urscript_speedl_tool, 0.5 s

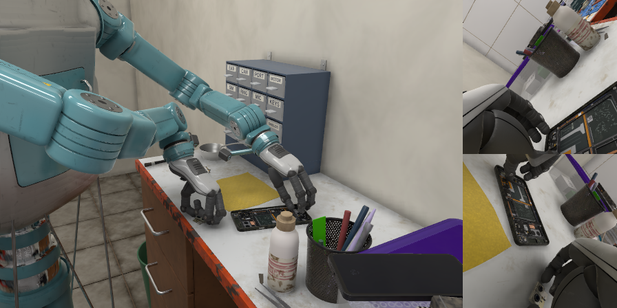R -59 402 663, -8 99 -9, 76 0 -65, 19, tips 16 23 107, 17 71 107, 6 43 74. L 144 373 689, 33 93 -19, -51 34 79, 23, tips 16 -27 125, 21 -65 125, 4 -65 125. Camera 398, 0 35 94, 100 -1 0

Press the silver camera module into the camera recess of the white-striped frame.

speedl(in_tool([-0.003, 0.000, -0.001, 0.00, 0.00, 0.00]), a=5) # right
rq_move(223) # right
set_thumb([0.002, 0.011, 0.000]) # right
set_index([0.003, -0.012, -0.001]) # right
set_middle([0.000, 0.000, 0.000]) # right
speedl(in_tool([0.000, 0.000, 0.000, 0.00, 0.00, 0.00]), a=5) # left
rq_move(179) # left
set_thumb([-0.003, -0.001, 0.000]) # left
set_index([0.000, 0.000, 0.000]) # left
set_middle([0.000, 0.000, 0.000]) # left
